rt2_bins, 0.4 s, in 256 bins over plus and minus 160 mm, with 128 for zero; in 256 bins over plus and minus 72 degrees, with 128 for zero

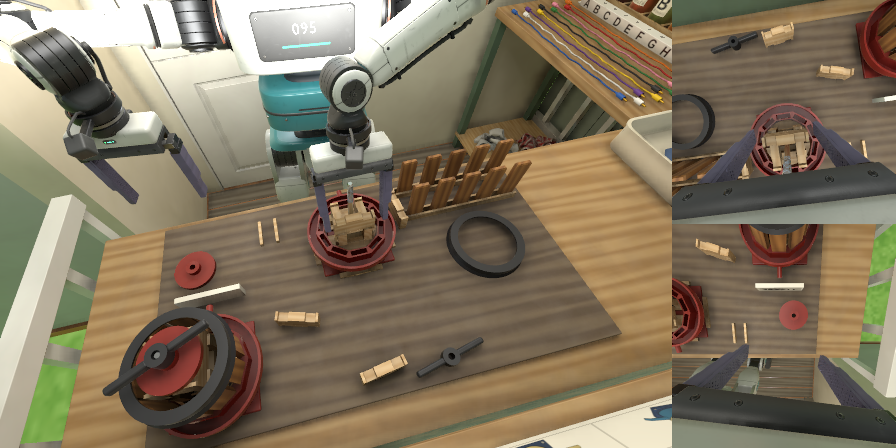R 399 -301 219, 0 0 -100, 0 -100 0, 128. L 467 65 166, 21 3 -98, 15 -99 0, 105. Base. Camera 797 26 664, -54 0 -84, 8 100 -5

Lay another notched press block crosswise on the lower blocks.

0 128 128 128 128 128 128 0 195 134 128 130 119 133 33 128 128 128
